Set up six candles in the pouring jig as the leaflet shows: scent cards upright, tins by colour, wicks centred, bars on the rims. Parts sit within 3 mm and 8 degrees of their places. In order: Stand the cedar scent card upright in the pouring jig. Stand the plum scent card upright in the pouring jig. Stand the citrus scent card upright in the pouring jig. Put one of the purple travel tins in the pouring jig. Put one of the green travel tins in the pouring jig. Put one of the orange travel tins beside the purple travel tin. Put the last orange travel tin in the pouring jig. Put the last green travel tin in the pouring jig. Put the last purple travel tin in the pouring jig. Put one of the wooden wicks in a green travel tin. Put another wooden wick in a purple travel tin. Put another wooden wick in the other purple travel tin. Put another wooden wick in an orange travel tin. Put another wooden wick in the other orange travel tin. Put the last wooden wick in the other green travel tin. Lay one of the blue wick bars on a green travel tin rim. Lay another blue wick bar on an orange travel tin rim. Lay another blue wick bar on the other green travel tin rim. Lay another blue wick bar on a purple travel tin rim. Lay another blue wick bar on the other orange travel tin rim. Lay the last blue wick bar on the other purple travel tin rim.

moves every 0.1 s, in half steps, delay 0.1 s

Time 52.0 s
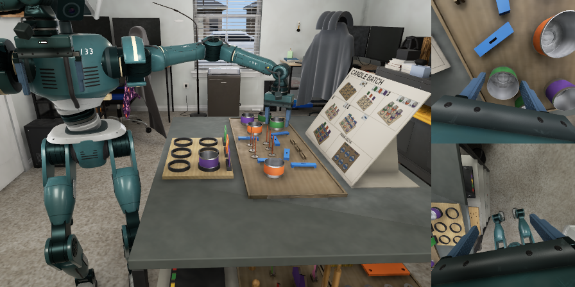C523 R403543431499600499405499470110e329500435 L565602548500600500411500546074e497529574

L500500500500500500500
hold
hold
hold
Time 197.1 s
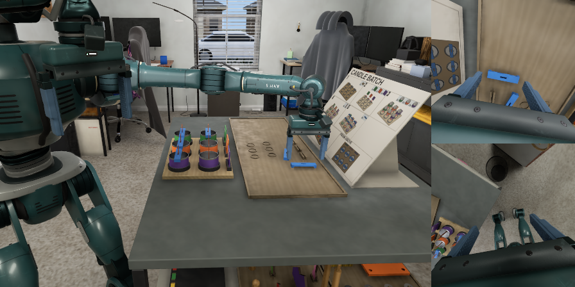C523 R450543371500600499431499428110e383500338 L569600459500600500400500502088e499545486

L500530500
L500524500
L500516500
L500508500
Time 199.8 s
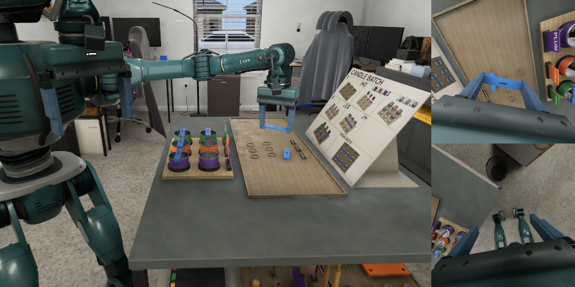C523 R450543371500600499431499428110e383500338 L544578467501600500414501551075e490539513

L409494524499562503500
L409492524499562503500
L409492524499562503500
L410494522501562502500
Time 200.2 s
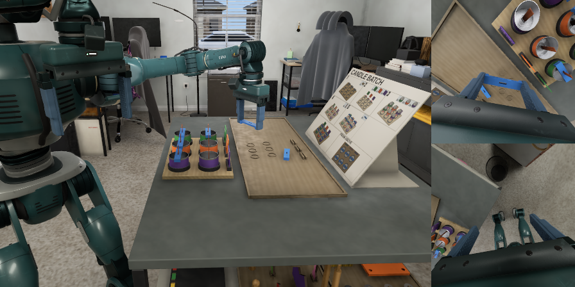C523 R450543371500600499431499428110e383500338 L524576472501600500444500583075e480538527

L410494522501562502500
L408494523499562503500
L412500523499556503500e442498544
L426522520499536503500e444504539
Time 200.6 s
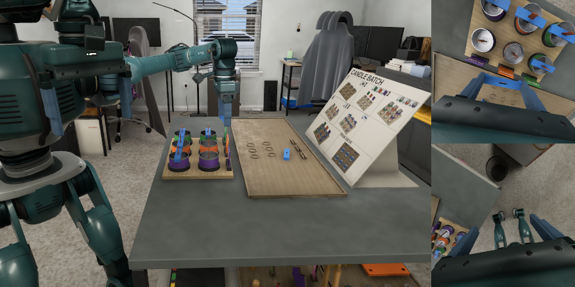C523 R450543371500600499431499428110e383500338 L505575477501600500486500599075e468535538

L441542514
L467546508
L486538503
L498522501
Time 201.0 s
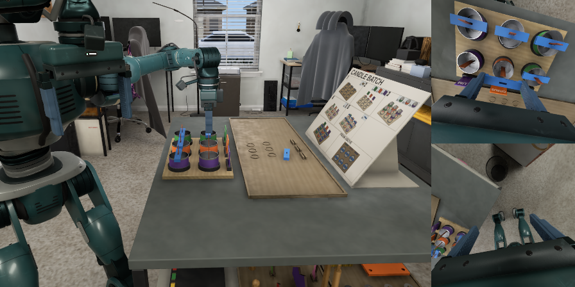C523 R450543371500600499431499428110e383500338 L495583480500600500496500600075e458535544

hold
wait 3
L499502498
L497504499
L497506499502500499500
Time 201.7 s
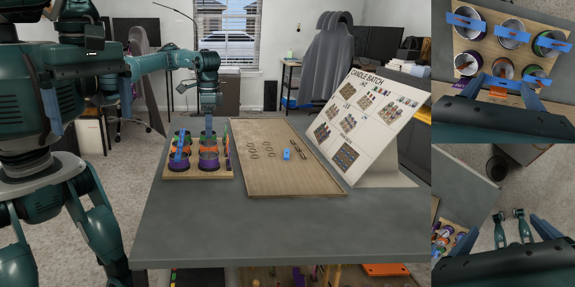C523 R450543371500600499431499428110e383500338 L495585480500600500496500600075e458535545

L497508499
L500510500
L500512500
L500510500
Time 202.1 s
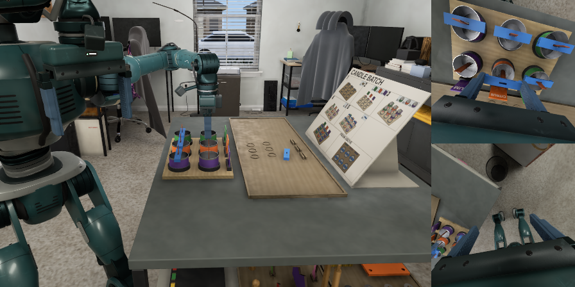C523 R450543371500600499431499428110e383500338 L495586479501600501496499600075e458535544

L500510500
L500510500
L500512500
L500512500
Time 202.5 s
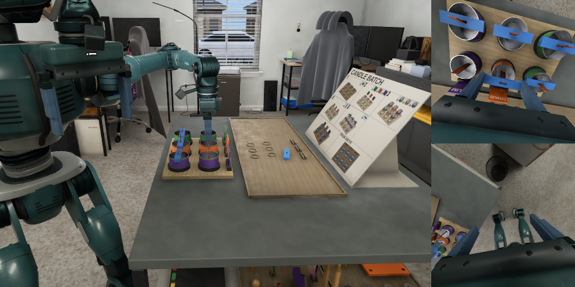C523 R450543371500600499431499428110e383500338 L495589479501600501496499600075e458534544

L500510500
L500510500
L500510500
L500510500
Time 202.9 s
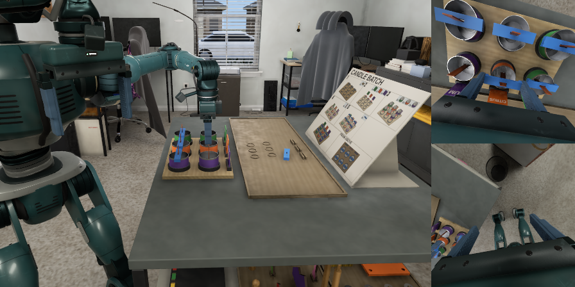C523 R450543371500600499431499428110e383500338 L495591479501600501496499600075e458534544

L500510500
L500512500
L500510500
L500510500
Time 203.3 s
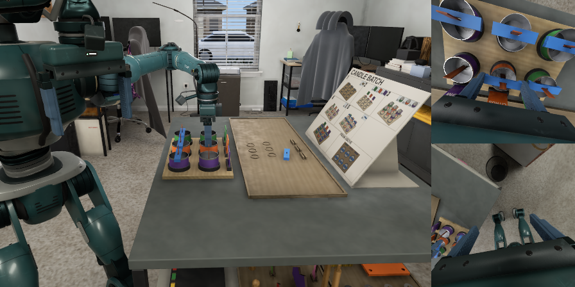C523 R450543371500600499431499428110e383500338 L495593479501600501496499600075e458534544

L500510500
L500508500
L500504500
hold
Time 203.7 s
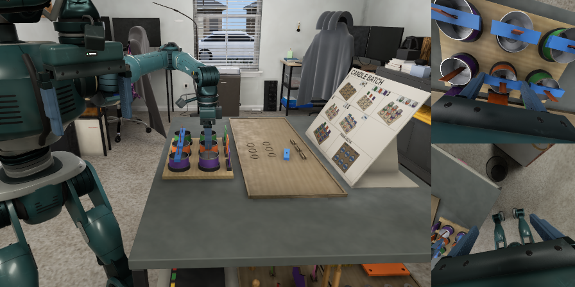C523 R450543371500600499431499428110e383500338 L495595479501600501496499600075e458534544

hold
L500502500500500500510
L500502500500500500508
hold
hold
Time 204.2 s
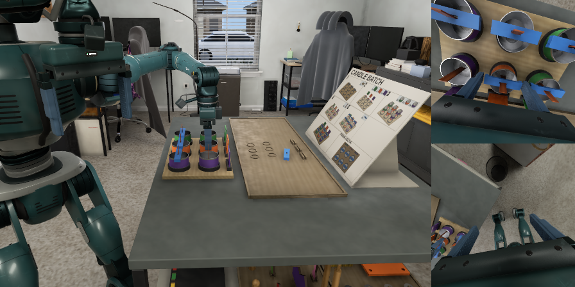C523 R450543371500600499431499428110e383500338 L495596479501600500496500600083e458534544

L500492500
L500478500
L503456501
L509434501e504510499
